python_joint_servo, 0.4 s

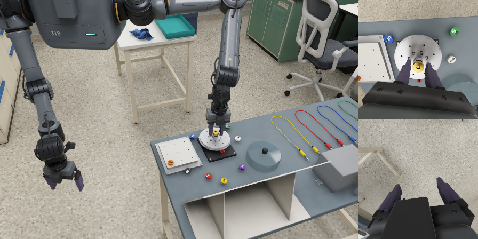R joints 15 -8 -32 79 11 -96 21, 463 -2 857, 0 0 -100, 0 -100 0, 94. L joints 56 104 -106 112 -40 -9 101, 174 563 898, 0 0 -100, -15 99 0, 37. Torso joints 534. Base. Camera 1034 444 1717, -75 -4 -66, -6 100 1
right.servo_j([0.257, -0.139, -0.551, 1.378, 0.195, -1.670, 0.372])
right.gripper.move(0.094)
left.servo_j([0.969, 1.822, -1.848, 1.951, -0.705, -0.153, 1.763])
left.gripper.move(0.037)
torso.move(0.534)
base.move(0.000, 0.000, 0.000)

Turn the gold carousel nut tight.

right.servo_j([0.256, -0.139, -0.550, 1.370, 0.194, -1.662, 0.372])
left.servo_j([1.062, 1.823, -1.925, 1.945, -0.727, -0.165, 2.624])
torso.move(0.537)
